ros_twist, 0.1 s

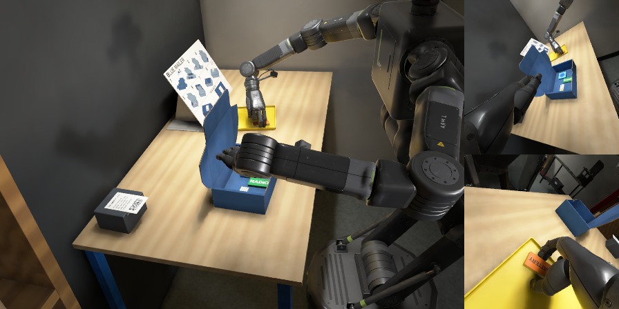R 450 -365 819, 0 0 -100, -24 97 0, 49, tips 15 15 125, 24 79 125, 6 79 125, -10 40 66, -21 39 59. L 441 362 1071, 5 -17 -98, -34 92 -18, 30, tips 55 -104 74, 27 -143 97, 4 -154 102, -18 -145 97, -40 -123 86. Base. Camera 365 1069 1649, 13 -81 -57, -99 -9 -9

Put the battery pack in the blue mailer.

right_twist: {linear: {x: 0.003, y: 0.001, z: -0.004}, angular: {x: 0.00, y: 0.00, z: 0.00}}
right_gripper: {position: 0.050}
right_thumb: {thumb_x: 0.000, thumb_y: 0.000, thumb_z: 0.000}
right_index: {index_x: 0.000, index_y: 0.000, index_z: 0.000}
right_middle: {middle_x: 0.000, middle_y: 0.000, middle_z: 0.000}
right_ring: {ring_x: 0.000, ring_y: 0.000, ring_z: 0.000}
right_little: {little_x: 0.000, little_y: 0.000, little_z: 0.000}
left_twist: {linear: {x: 0.000, y: 0.000, z: 0.000}, angular: {x: 0.00, y: 0.00, z: 0.00}}
left_gripper: {position: 0.030}
left_thumb: {thumb_x: 0.000, thumb_y: 0.000, thumb_z: 0.000}
left_index: {index_x: 0.000, index_y: 0.000, index_z: 0.000}
left_middle: {middle_x: 0.000, middle_y: 0.000, middle_z: 0.000}
left_ring: {ring_x: 0.000, ring_y: 0.000, ring_z: 0.000}
left_little: {little_x: 0.000, little_y: 0.000, little_z: 0.000}
cmd_vel: {linear: {x: 0.000, y: 0.000}, angular: {z: 0.00}}
